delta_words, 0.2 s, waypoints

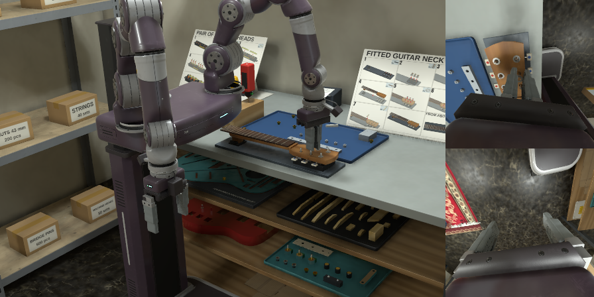R -166 681 1201, 0 100 0, 63 0 78, 94. L 250 683 1624, 0 100 0, -85 0 -53, 14. Base. Camera 767, -2 39 92, 100 5 0

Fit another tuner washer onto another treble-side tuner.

R right 0 tipaway 0 L right 1 down 7 tipaway 0 close 5
